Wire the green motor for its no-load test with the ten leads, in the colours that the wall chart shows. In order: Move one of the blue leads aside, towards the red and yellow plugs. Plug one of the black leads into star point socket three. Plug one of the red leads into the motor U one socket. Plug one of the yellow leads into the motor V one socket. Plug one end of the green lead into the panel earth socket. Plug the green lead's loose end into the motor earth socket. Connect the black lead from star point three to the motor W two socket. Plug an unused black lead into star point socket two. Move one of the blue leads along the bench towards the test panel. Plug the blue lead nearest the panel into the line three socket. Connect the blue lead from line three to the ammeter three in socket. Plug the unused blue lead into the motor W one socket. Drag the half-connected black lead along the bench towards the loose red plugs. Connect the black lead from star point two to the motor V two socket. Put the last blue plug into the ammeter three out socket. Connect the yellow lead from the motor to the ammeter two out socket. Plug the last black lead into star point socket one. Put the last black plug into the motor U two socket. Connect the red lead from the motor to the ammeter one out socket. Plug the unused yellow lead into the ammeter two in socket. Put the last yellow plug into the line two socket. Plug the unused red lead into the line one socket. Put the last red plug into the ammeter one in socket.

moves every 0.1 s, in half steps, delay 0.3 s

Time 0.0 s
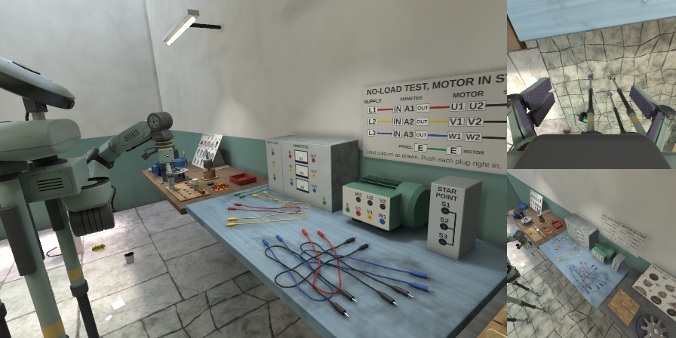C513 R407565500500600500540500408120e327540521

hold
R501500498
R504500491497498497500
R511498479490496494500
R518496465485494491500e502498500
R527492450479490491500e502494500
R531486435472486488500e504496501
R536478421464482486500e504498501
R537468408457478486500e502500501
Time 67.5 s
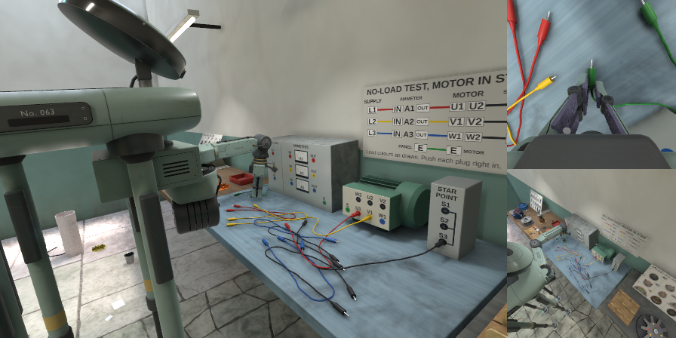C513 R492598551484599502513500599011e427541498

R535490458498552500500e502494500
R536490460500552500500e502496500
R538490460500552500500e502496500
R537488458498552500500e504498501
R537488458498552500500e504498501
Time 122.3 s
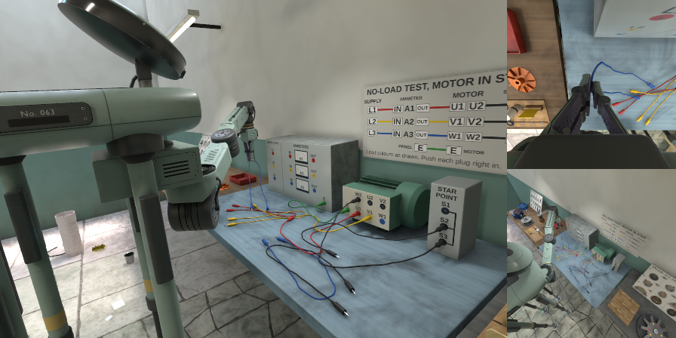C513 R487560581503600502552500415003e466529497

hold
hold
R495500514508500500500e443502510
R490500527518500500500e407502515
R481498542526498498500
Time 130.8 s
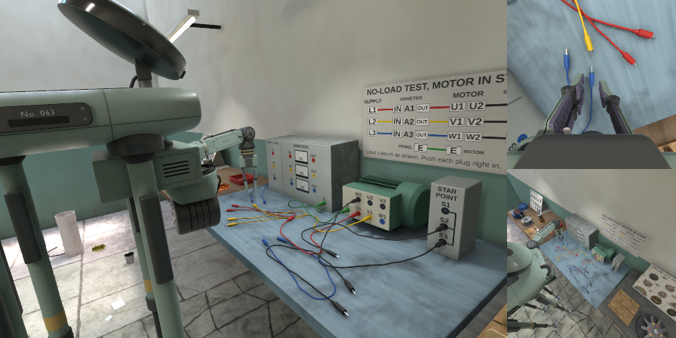C513 R484589550502599483400500491026e421541496

R498534511
R501528506e500508502
R500522502
R500518500
R500512500
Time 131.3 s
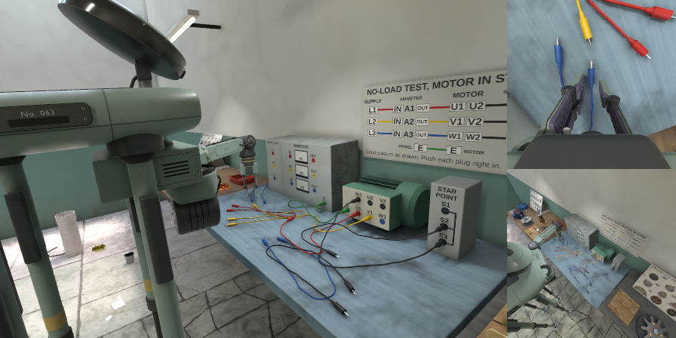C513 R483600554501599484400500493026e422546497

hold
R500504500500500500474
hold
hold
hold
R496502501
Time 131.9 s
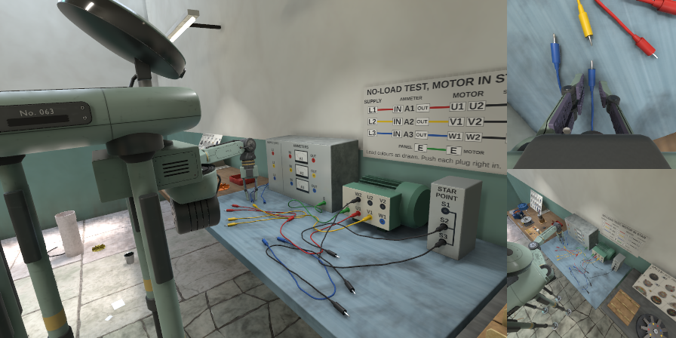C513 R484602554502599484400501493025e421548498

hold
hold
hold
hold
hold
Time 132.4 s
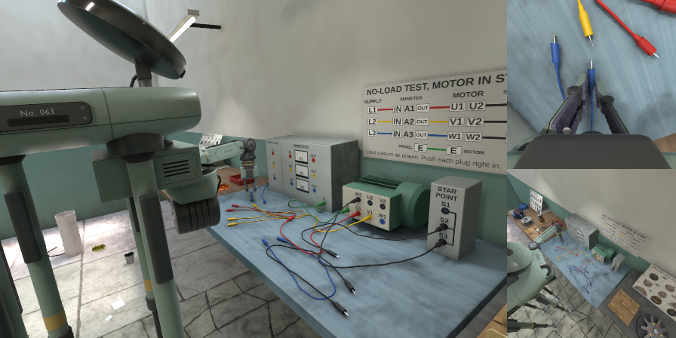C513 R484603554502599484400501494012e421548498

R500492502498492500500
R503480505498482500500
R508466506500472500500
R510458508502466501500
R508460508500466500500e508474498
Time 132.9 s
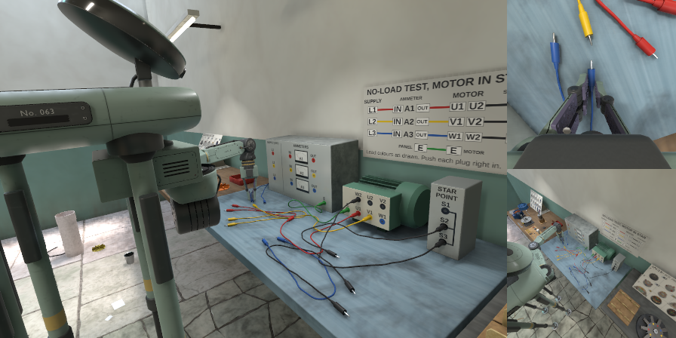C513 R483602554502599483400500491011e422548498

R506466507500472500500
R503476505500480500500
R503484503500486500500
R502492501
R502496500500498500500
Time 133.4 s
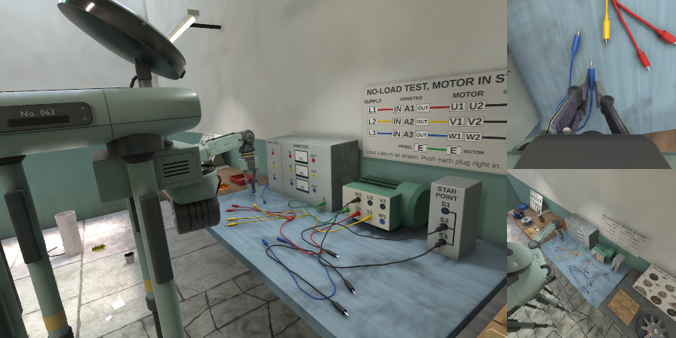C513 R485592556506599485407500464011e423542497

R500500500
hold
hold
hold
R502498501500488500500
R505494505500476500500
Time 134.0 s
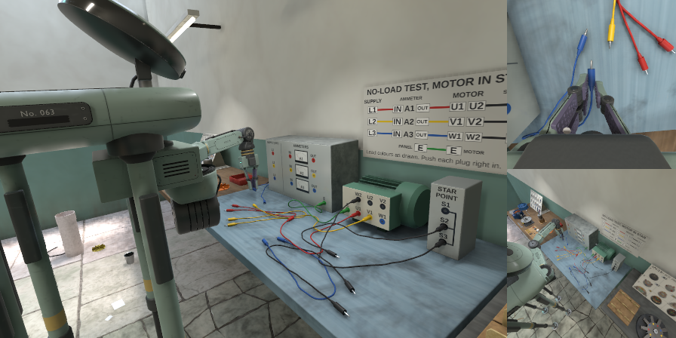C513 R486590557507599485409500458011e424541497

R506490509500462500500
R509488512500452500500e501486498
R512486514500446500500e501482496
R514486513502444500500e499486496
R514486513502442500500e500488498
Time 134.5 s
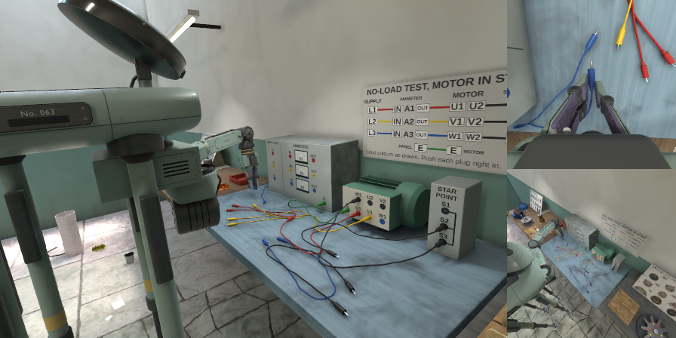C513 R487589558510599487421500439011e424541497

R512486514500440500500e501486498
R512486514500442500500e503484497
R512486514500444500500e503486497
R514486513500442500500e503484495
R514486513502442500500e505482497
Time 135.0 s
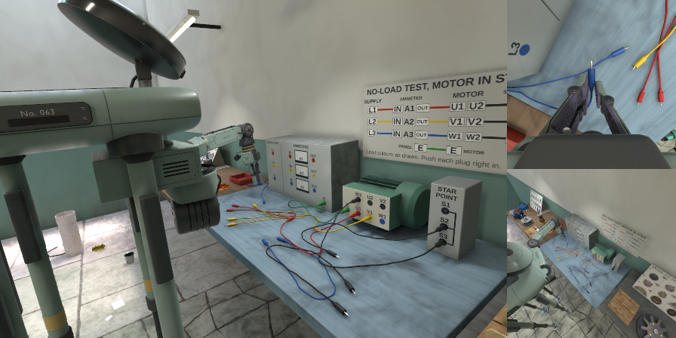C513 R490585562515599494464500407011e424537496

R514486513502442500500e508482498
R514484513500442500500e512482497
R513486511500446500500e514482499
R513492511500452500500e515486501
R520506516500464500500e522496505
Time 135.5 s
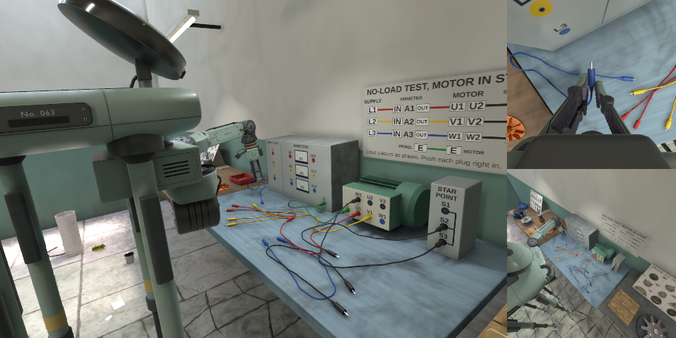C513 R494581565516599503518500402011e426533495

R528520520500476500500e531508511
R527526518500488500500e527514510
R520522514
R510510506
R504504501
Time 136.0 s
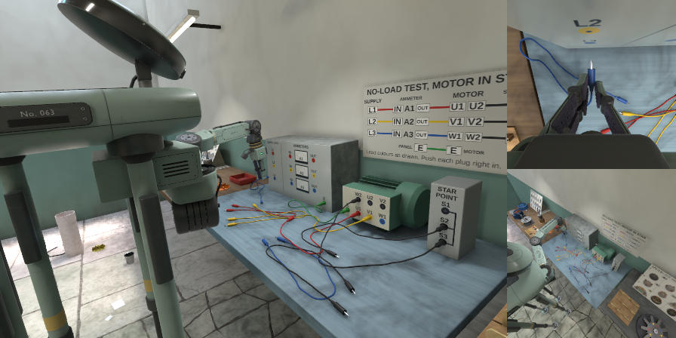C513 R500582570514599508550500414011e432531496

hold
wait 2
R504502501500498500500
R509504504
R510504506
R508502506
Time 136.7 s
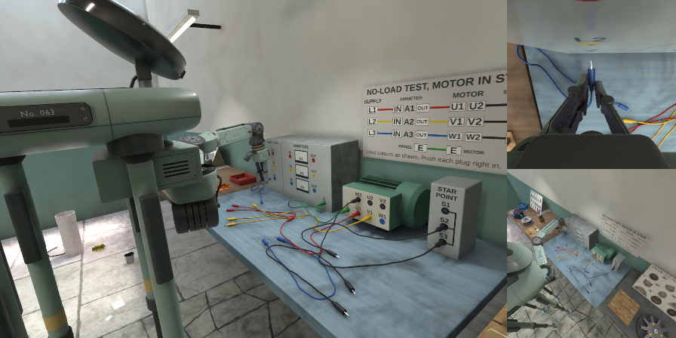C513 R501585571514599508551500414011e434533498

R510500506
R514500507
R515500511
R517500510
R519500510
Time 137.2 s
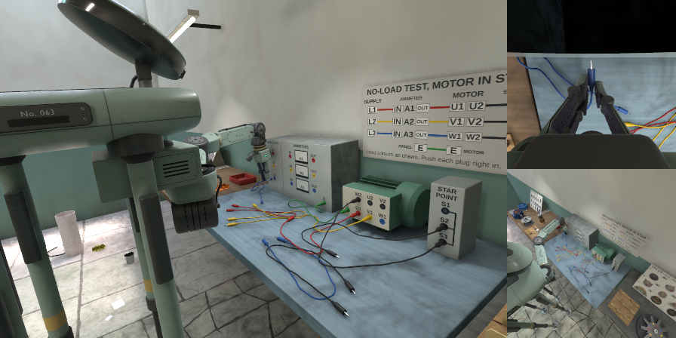C513 R504585572514599508552500414011e437534498

R517500510
R515500509
R510500506
hold
hold
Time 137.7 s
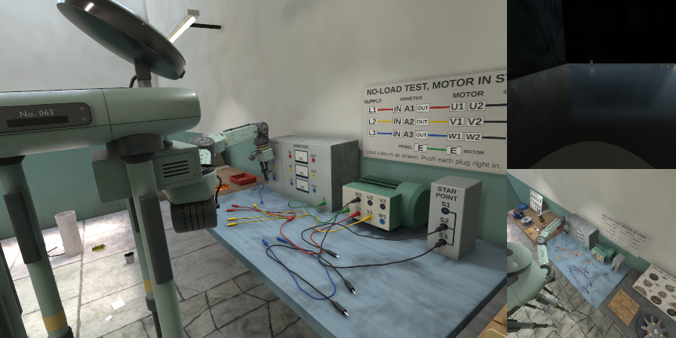C513 R507585574513599507552500414011e443535500

R502500501
R498500499
R497500497
hold
hold
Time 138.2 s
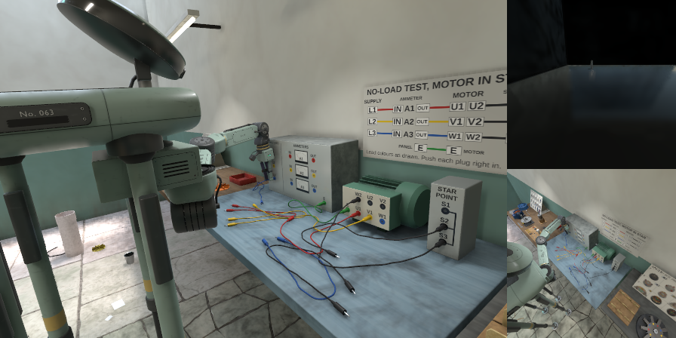C513 R507585575513599508552500414011e443535500

R499500496498500500515
hold
hold
hold
R498496500
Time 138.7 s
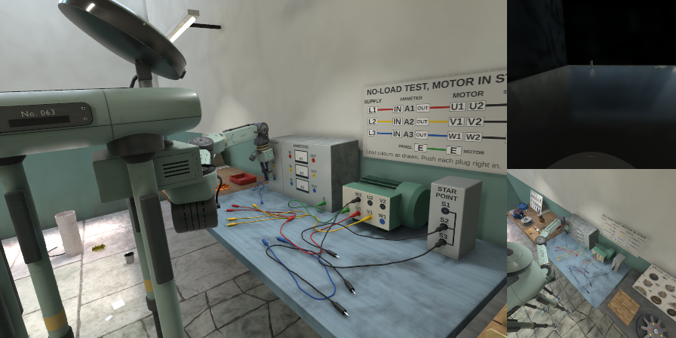C513 R507586574513599508552500415013e442535499

R488482495e490484494
R478466487500502500500e477476489
R470456479500512500500e466474486
R469460473500524500500
R476476471500538500500
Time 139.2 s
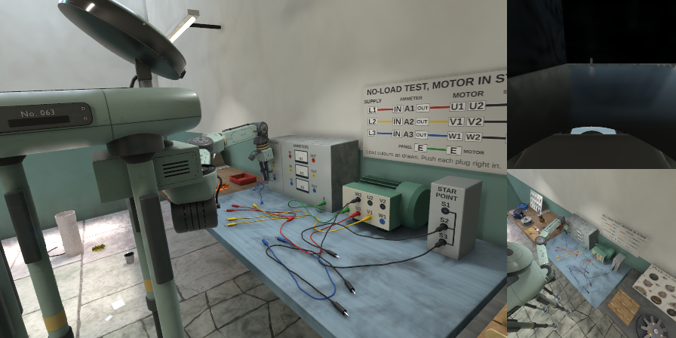C513 R507585574513599508552500415026e441533499

R488498474500550500500
R494508475498556500500e483510498
R494508477498556500500e487508497
R494506477500556500500e490510500
R494508477500556500500e490514502
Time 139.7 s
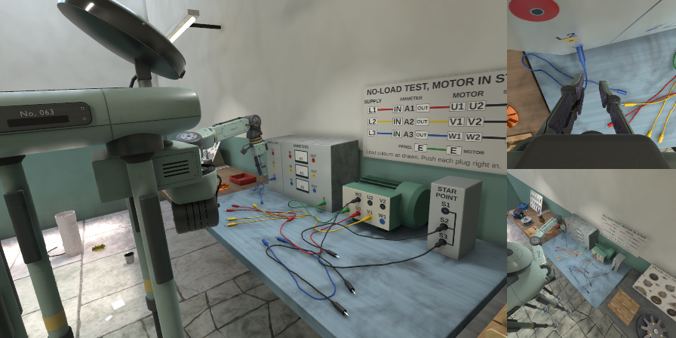C513 R500576567515599505527501404026e432530496

R494508475498556500500e492512502
R494508475498556500500e494510501
R494508477500556500500e494510501
R496508476500558500500e494512501
R496508474498558500500e496512501
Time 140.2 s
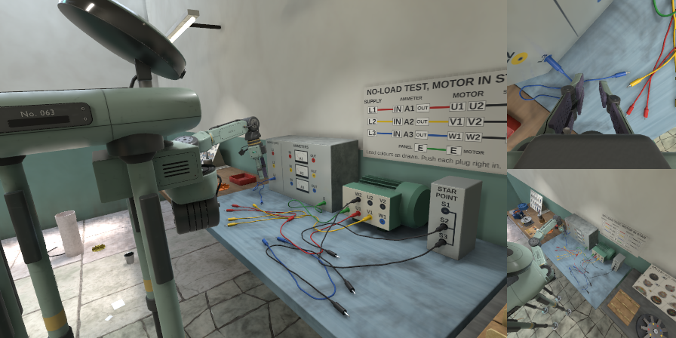C513 R498579560515599496474500403026e429533496

R496508474498556500500e499512502
R494506477500554500500e496508501
R494506477500556500500e496504499
R494508475500556500500
R496510476498556500500
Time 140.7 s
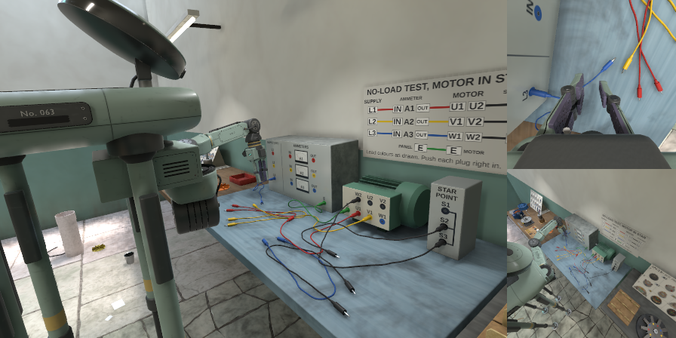C513 R497581553511599488428500430026e427536497

R497508478498552500500
R497506478500546500500e496502499
R497514478500534500500e491502498
R499522480500524500500
R500526484500512500500
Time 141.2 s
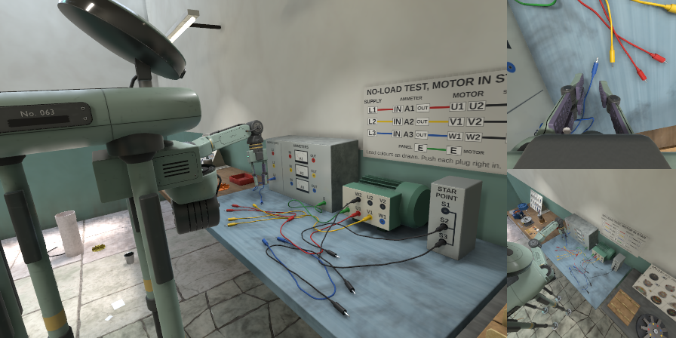C513 R495583547504599484403500476026e427538497

R501524487
R500516492
hold
hold
hold
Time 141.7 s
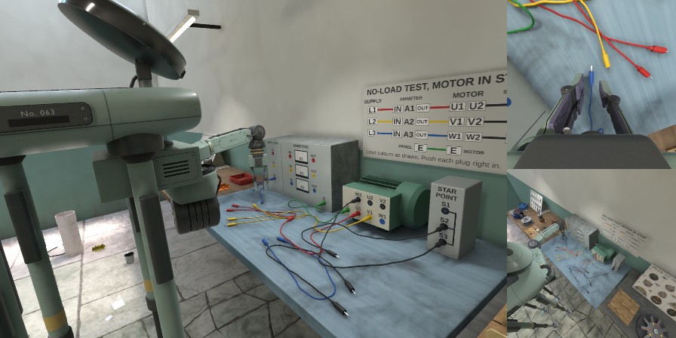C513 R495588542501599484400500495026e424541497

R500516508500502500500
R499534515
R500544518e508518506
R500542516e508516506
R498536511e503518505
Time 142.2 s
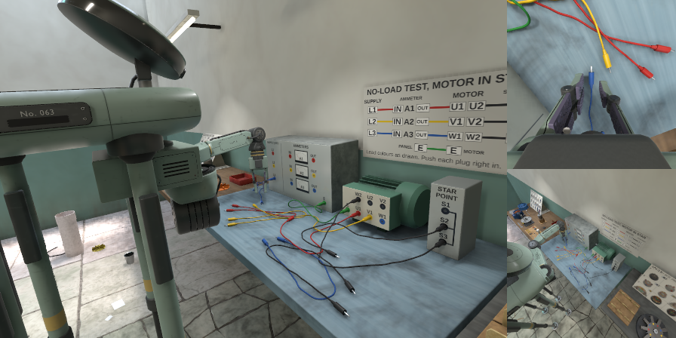C513 R495591543501599484400500496026e424542497

R499528506500500500500e500514502
R500522502e500510502
R500518500e498508500
R500510500
hold
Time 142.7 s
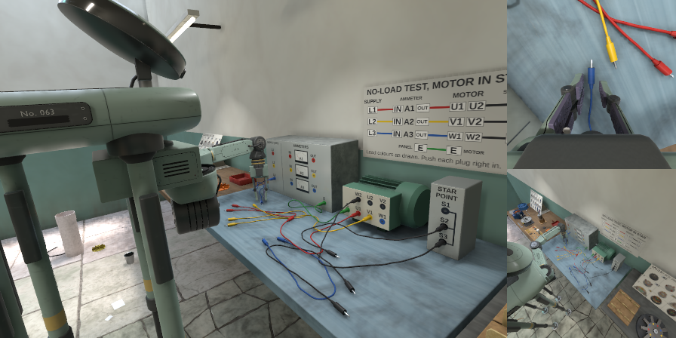C513 R495601546501599483400500496026e425547499

R500504500500500500474
hold
hold
hold
hold
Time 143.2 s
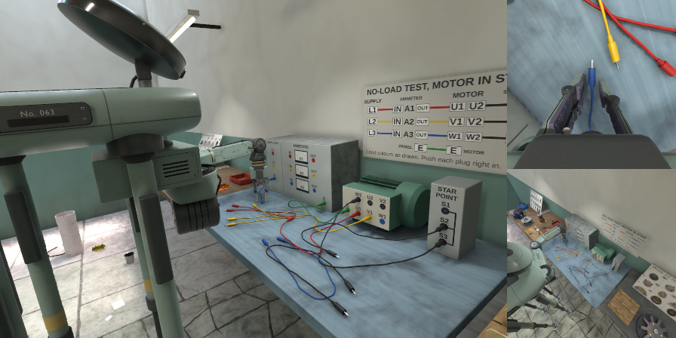C513 R495602546501599484400501496023e425548499

hold
hold
hold
hold
hold
